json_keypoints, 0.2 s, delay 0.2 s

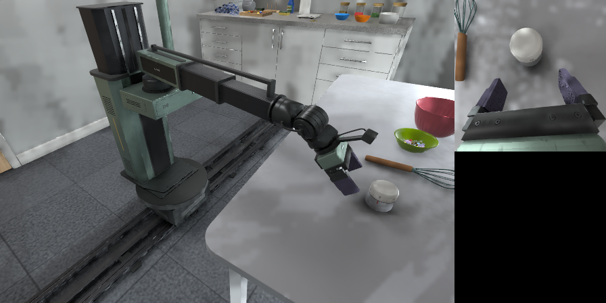R 930 -126 62, 69 11 -72, 16 -99 0, 94. Camera 963 -703 496, -49 65 -58, 81 59 -2
{"arm": {"points": [847.8, -139.3, 148.6, 921.0, -70.2, 61.9, 939.0, -182.8, 62.4]}}

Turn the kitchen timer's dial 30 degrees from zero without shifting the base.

{"arm": {"points": [891.4, -133.1, 147.7, 965.2, -63.8, 61.7, 983.2, -176.4, 62.0]}}
